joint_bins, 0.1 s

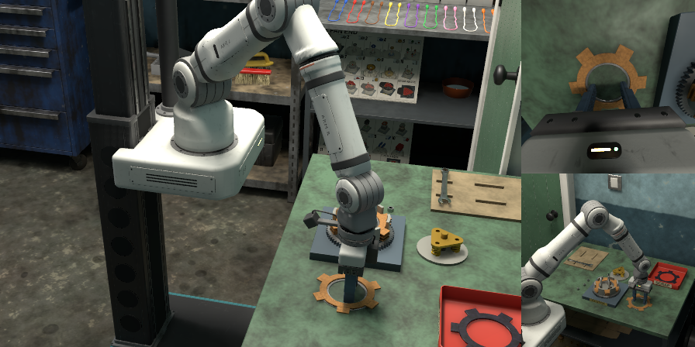R joints 40 46 102 0 32 -41, 470 -349 12, 0 0 -100, -1 100 0, 44. Torso joints 509. Base. Camera 555 -1464 890, -20 85 -49, 97 24 1

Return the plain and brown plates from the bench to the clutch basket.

128 128 128 128 128 128 127 128 128 128 128
